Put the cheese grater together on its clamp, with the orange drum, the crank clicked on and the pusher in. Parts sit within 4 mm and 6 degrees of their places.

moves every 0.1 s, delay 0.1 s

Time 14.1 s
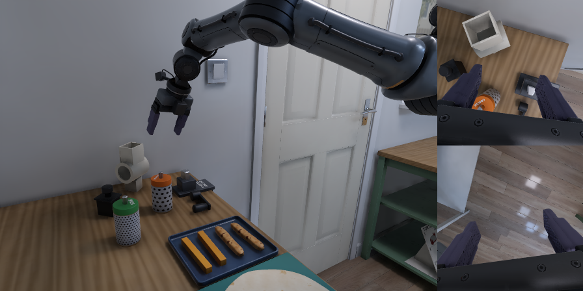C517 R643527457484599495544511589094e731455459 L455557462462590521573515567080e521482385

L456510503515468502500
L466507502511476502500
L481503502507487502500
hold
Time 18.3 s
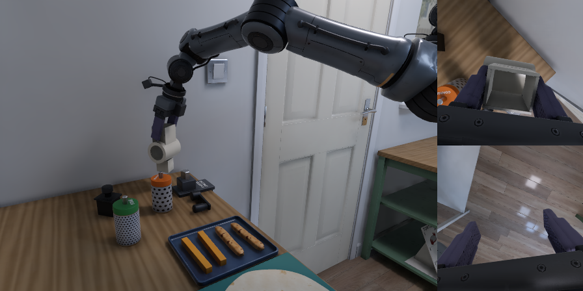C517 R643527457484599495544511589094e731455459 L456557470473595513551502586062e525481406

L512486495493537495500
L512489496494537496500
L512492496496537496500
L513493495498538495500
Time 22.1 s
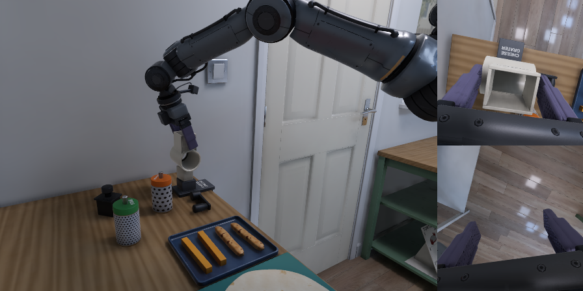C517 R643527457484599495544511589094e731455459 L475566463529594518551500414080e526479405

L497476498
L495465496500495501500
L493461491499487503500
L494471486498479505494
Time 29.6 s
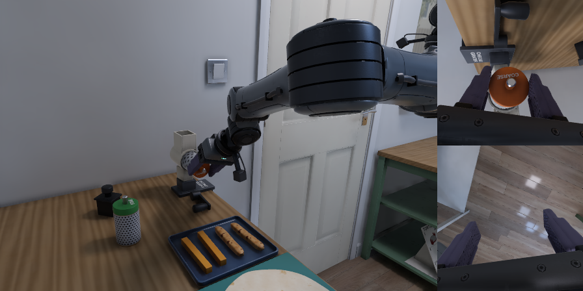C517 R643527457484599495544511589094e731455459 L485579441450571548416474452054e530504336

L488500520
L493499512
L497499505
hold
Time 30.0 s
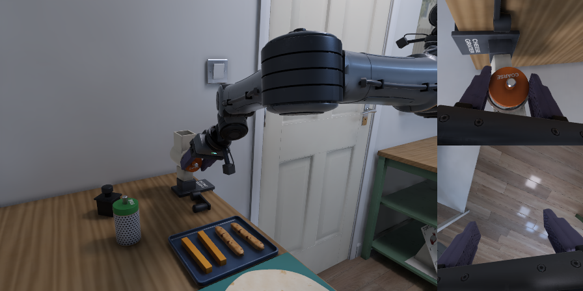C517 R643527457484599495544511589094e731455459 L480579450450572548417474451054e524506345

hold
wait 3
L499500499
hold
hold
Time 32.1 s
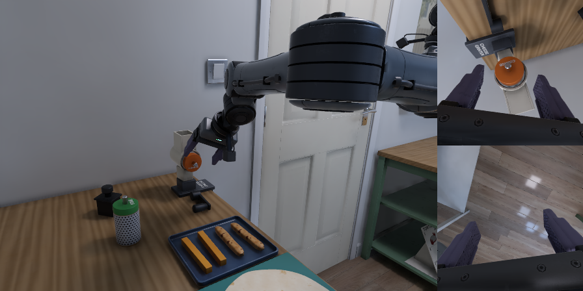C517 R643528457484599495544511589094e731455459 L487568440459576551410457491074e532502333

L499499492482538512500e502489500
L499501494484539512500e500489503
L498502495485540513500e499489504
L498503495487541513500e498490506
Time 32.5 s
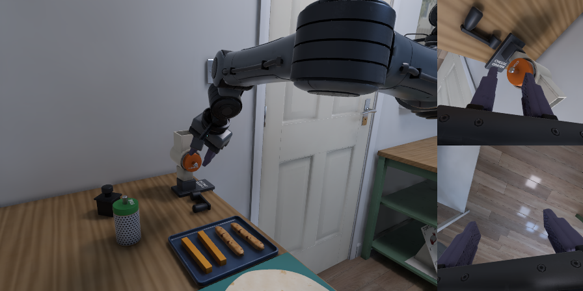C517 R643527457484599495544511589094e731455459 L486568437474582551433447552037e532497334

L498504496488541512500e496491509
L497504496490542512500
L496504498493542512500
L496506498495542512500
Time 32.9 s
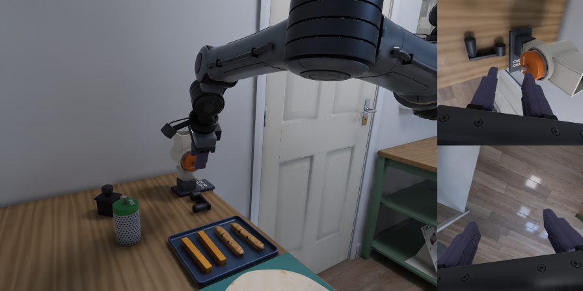C517 R643527457484599495544511589094e731455459 L485570436489586549481449584037e531494338

L496507498496543512500
L496507499497543512500
L495507500499543512500
L495508500501543511500
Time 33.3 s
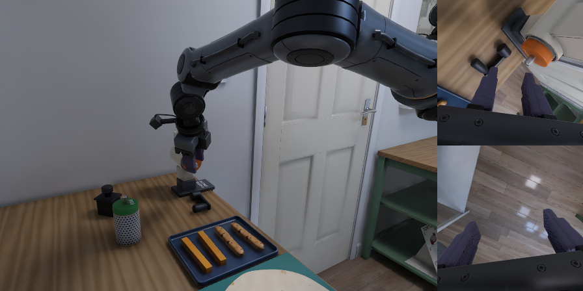C517 R643527457484599495544511589094e731455459 L483573435505588547545456578037e528490345

L495509500503543511500e490500524
L494509502505543510500
L494510503507543510500
L493511503508542510500
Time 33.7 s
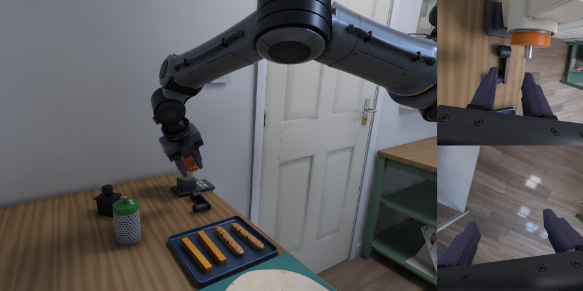C517 R643527457484599495544511589094e731455459 L481576436521588543588464530037e523489356

L493512503509541509500
L494511504509538508500
L494511504509532506500
L494511504509528505500
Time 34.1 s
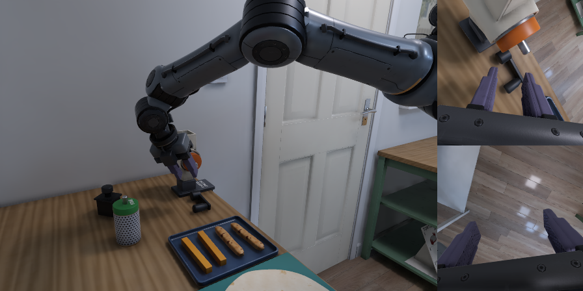C517 R643527457484599495544511589094e731455459 L477582438536585538591477465037e519491373

L494511504510526505500
L494511505511526505500
L493512505511526504500
L494512505510526504500
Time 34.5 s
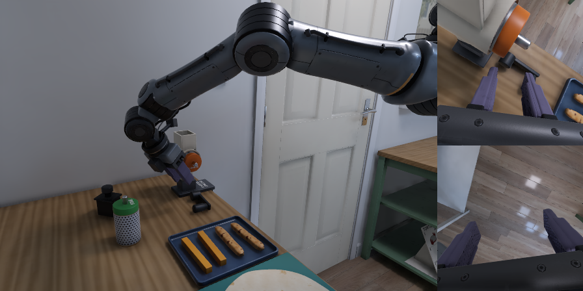C517 R643527457484599495544511589094e731455459 L475586440544582536574490433037e518494382

L495512504510524504500
L495510503508519503500
L497506501504510502500
hold
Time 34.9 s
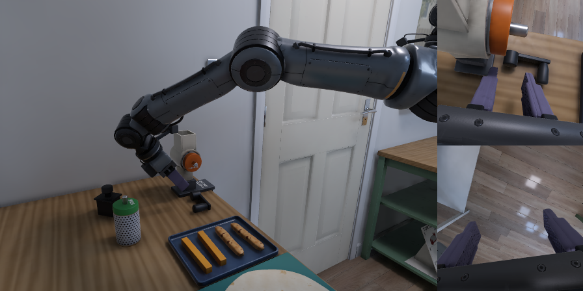C517 R643527457484599495544511589094e731455459 L473590441551580531549503413037e517502391

hold
hold
L506511503
L513520507
L516523508
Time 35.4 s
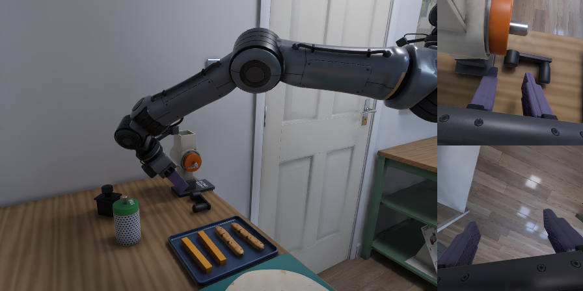C517 R643527457484599495544511589094e731455459 L475593443551580531548503412037e517503391

L513520508
L509515506
L507511504500500500463
L504506502
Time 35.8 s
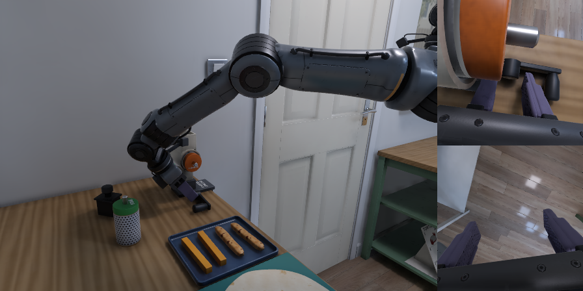C517 R643527457484599495544511589094e731455459 L480601446551580531548503412037e517505392

L501503502
L500501501
hold
hold
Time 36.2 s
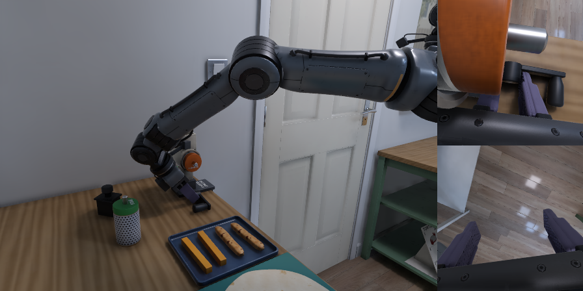C517 R643527457484599495544511589094e731455459 L481602446551580531548503412027e517506392

hold
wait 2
L500493490
L501487480
L502485479500498501500e502476484
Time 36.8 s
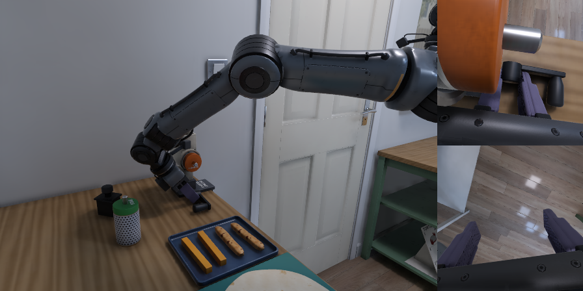C517 R643527457484599495544511589094e731455459 L481600443551580531548504412027e517502389

L503487483498493503500
L503488487497489505500
L502489489497487506500
L502490493496483508500
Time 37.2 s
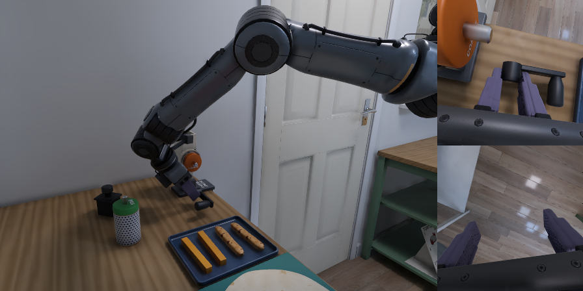C517 R643527457484599495544511589094e731455459 L482595437542584535558505419027e519488382

L503491498495479510500
L504492500496477511500
L504492501498476511500
L503491500500475510500
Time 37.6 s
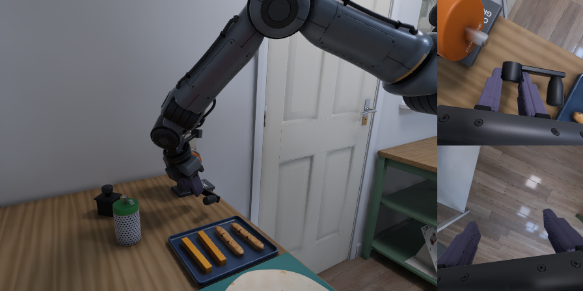C517 R643527457484599495544511589094e731455459 L483591436516590539580511441027e525474376

L503490500501475510500
L503489501502476511500
L503489501503476511500
L503490501504476510500
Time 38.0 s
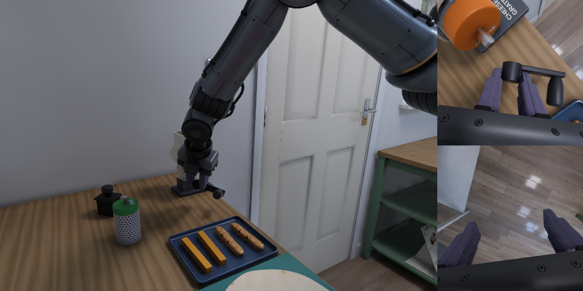C517 R643527457484599495544511589094e731455459 L485587436490590542592524470027e530467372

L503489501506476511500
L503488500508477511500
L504488500509477511500
L503489500510478511500e501499502
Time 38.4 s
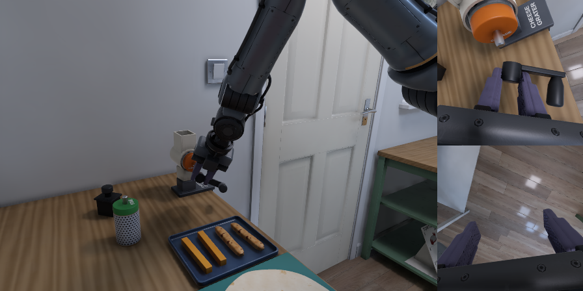C517 R643527457484599495544511589094e731455459 L486582436461582541591540508027e533463368

L503489501510479511500
L500491504508484508500
L497494507505490505500
L497497505503496503500
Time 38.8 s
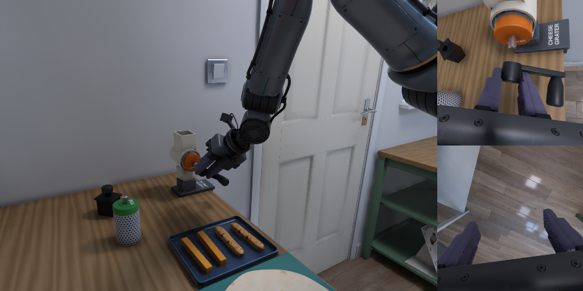C517 R643527457484599495544511589094e731455459 L487577437437569536577549541027e532464370

L499499502501499501500
hold
hold
L497500506499499500500
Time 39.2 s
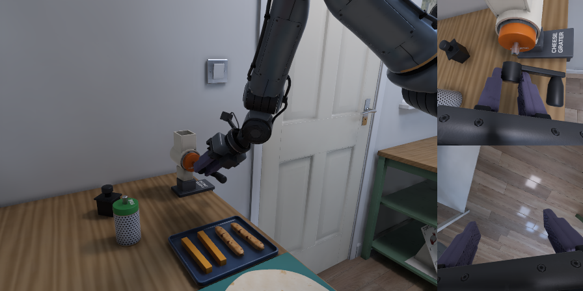C517 R643527457484599495544511589094e731455459 L487577438435567535575550544027e531465370

L495500511498499499500
L494500513499499499500
L494500511
L494500510
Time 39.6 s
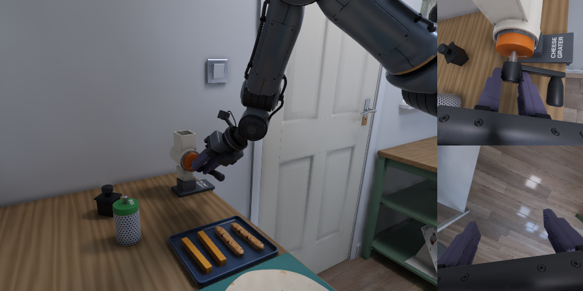C517 R643527457484599495544511589094e731455459 L485577442435568533575550544027e529468373

L496500510
L497500510
L499501510
L498501513
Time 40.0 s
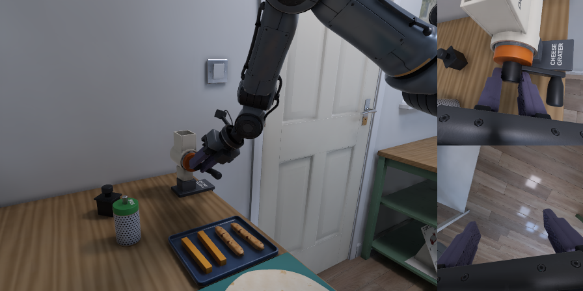C517 R643528457484599495544511589094e731455459 L483577445435568532574550544027e528470374

L497502516
L497502520
L497503522
L497503522
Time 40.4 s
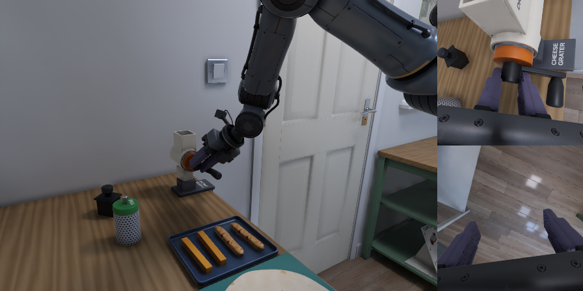C517 R643528456484599495544512589094e731455459 L483577445434569530573552544027e527471375

L497503521
hold
hold
L497502516
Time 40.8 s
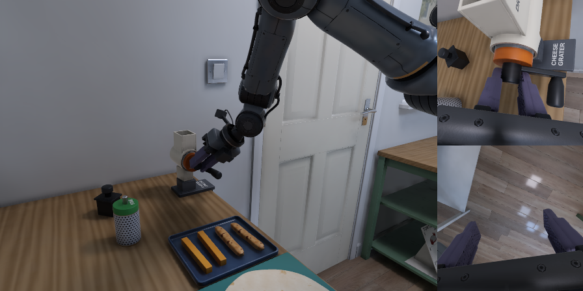C517 R643528456484599495544512589094e731455459 L483577445434569529573552544027e527471375

L498502510
L499501504
L500500499503503499510
L500500499
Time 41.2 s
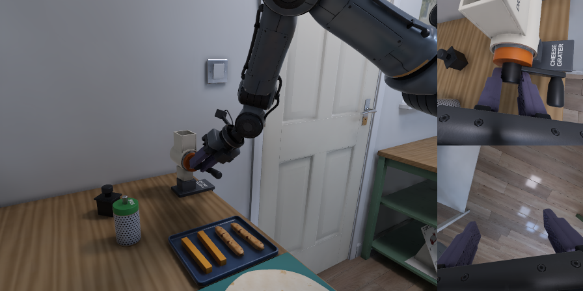C517 R644528457484599495545511589094e731455459 L483577445435568533575550544027e528469374

hold
L500500500500500500500
hold
hold
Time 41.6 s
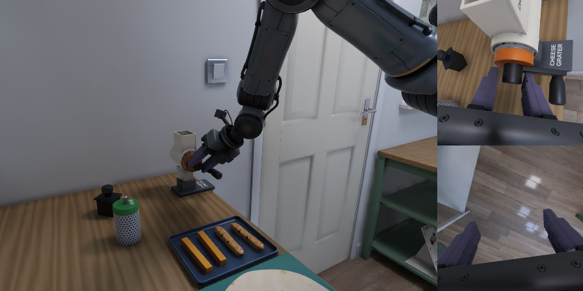C517 R643527457484599495544511589094e731455459 L483577445435568533575550544037e528469374

L502499498
L511489494
L516479488501499500500
L503477481505492498500
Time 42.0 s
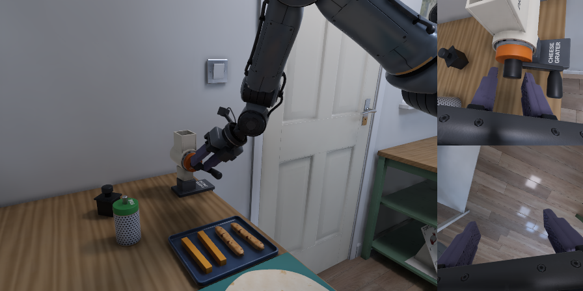C517 R643527457484599495544511589094e731455459 L487572442435568534575550544037e532464371

L484482475509485496500
L465490476511480496500
L454499479513478496511
L449505483514477496500
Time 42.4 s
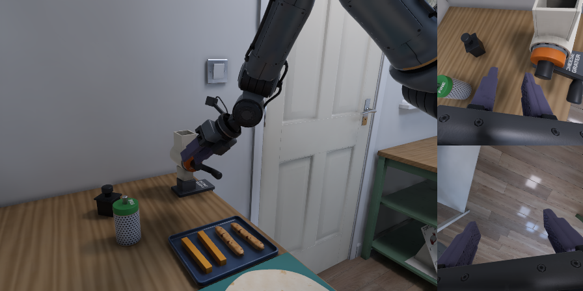C517 R643527457484599495544511589094e731455459 L474568432431567526561536571037e534463365

L449508486513478497500
L449510489513478497500
L449512491514478498500
L450515494513479499500
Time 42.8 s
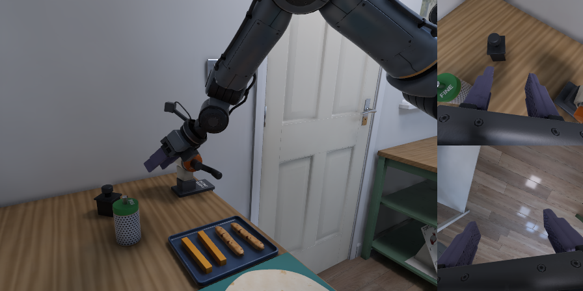C517 R643527457484599495544511589094e731455459 L451572427427566516534516593048e527474366

L452517496512480499500
L461515499510484499500
L471512500507489500500
L485507500504494500500
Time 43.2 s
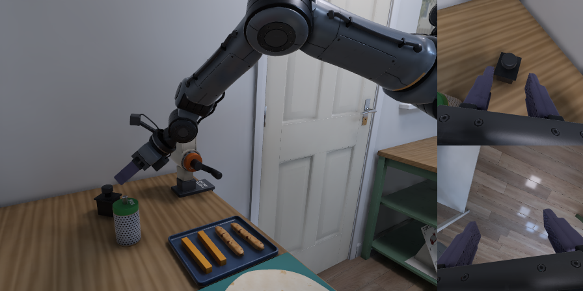C517 R643527457484599495544511589094e731455459 L435578426425566508512502599048e521485369

hold
hold
L500500501
L498501501
L490508501
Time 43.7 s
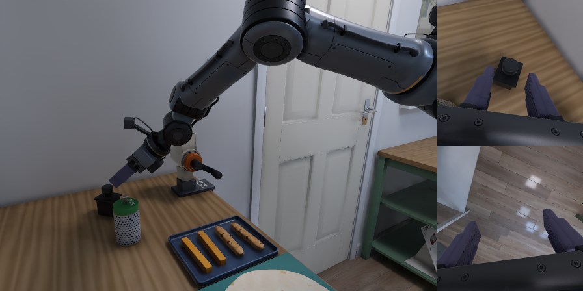C517 R643527457484599495544511589094e731455459 L433579426425566507509500600048e520489370

L483515502500500501500
L480518503
L481516502
L485513501
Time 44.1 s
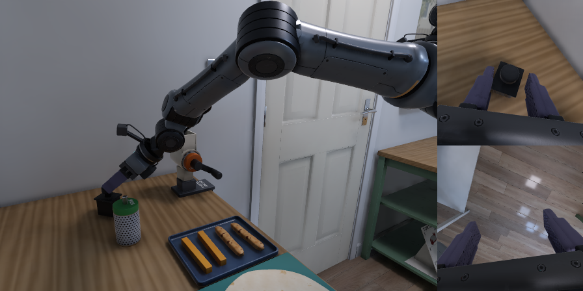C517 R643527457484599495544511589094e731455459 L425585427425565507509500600048e517499373

L490508501500500500460
L495505500500500500460
L498502500500500500460
hold
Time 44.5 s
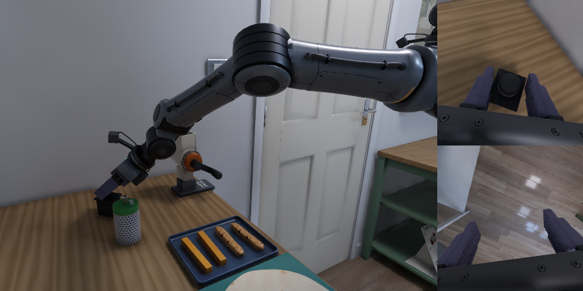C517 R643527457484599495544511589094e731455459 L421589427425566507509500600046e517503374

L500500501500500500461
hold
L500500500
hold
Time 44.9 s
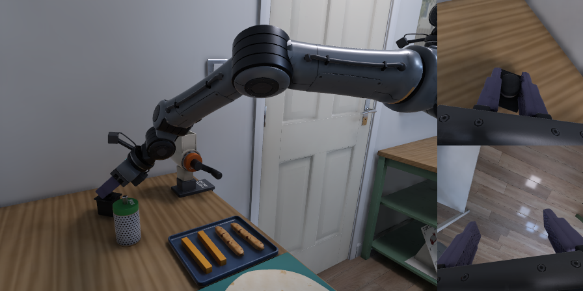C517 R643527457484599495544511589094e731455459 L421589427425566507509500600028e517503375

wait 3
L502483502500501500500
L506466505500503500500
L512456510500506500500
L520455515500509500500
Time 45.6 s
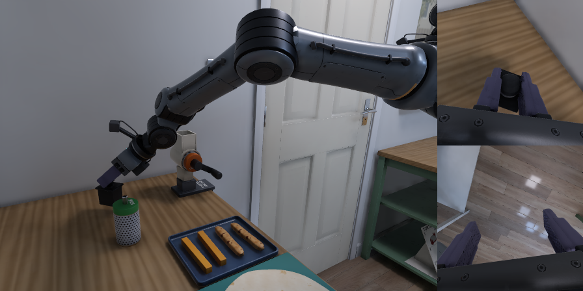C517 R643527457484599495544511589094e731455459 L424576430425565511514500599028e519493372

L526455519500511500500
L527456521500512500500
L529457523500513500500
L531458524500514500500
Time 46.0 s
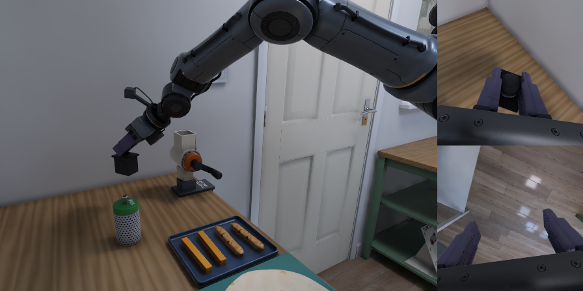C517 R643527457484599495544511589094e731455459 L436557439428565524531500595028e525478367

L533461525500515500500
L534464526500516500500
L536467528500517500500
L539470529500517499500
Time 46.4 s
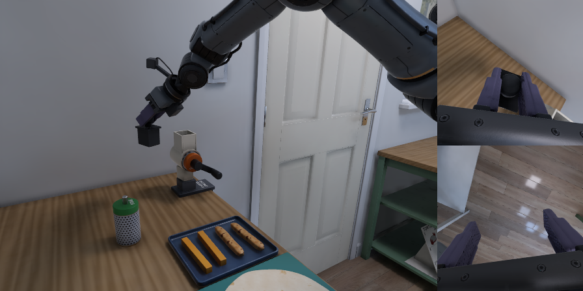C517 R643527457484599495544511589094e731455459 L450542448434565538550500587028e530470362

L542476531500518499500
L542484531500518500500
L534496525501515500500
L522505516501510500500
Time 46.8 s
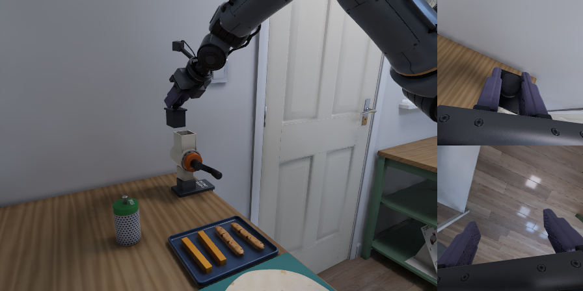C517 R643527457484599495544511589094e731455459 L469534462447565555572500569028e534465358

L511506508500505500500
hold
hold
hold
L499507500500498499500
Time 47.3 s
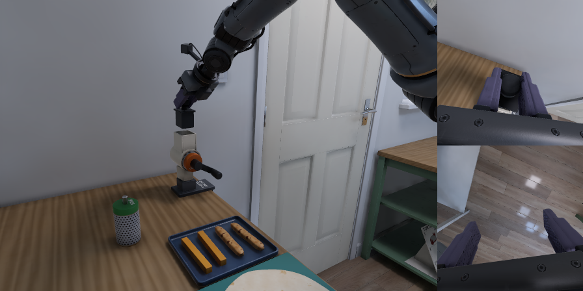C517 R643527457484599495544511589094e731455459 L472535464450565557575500566028e534466359

L499514500500497499500
L499515500500497500500
L500515500
L500520500
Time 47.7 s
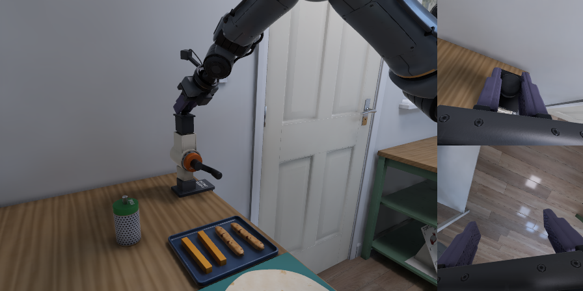C517 R643527457484599495544511589094e731455459 L471541464448565555573500568028e532468360

L500524500
L501521500500502500500
L500513500500504500500
L500508501500506500500
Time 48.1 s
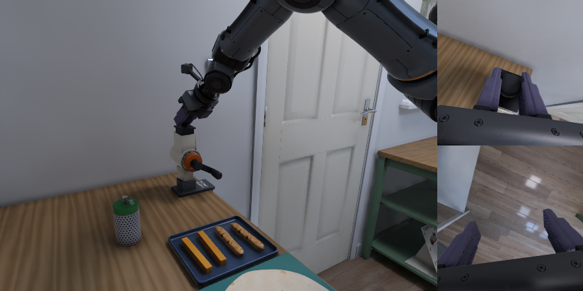C517 R643527457484599495544511589094e731455459 L472550464449566556574500567028e529471361

L501506501500507500500
L501503500500505500500
hold
hold
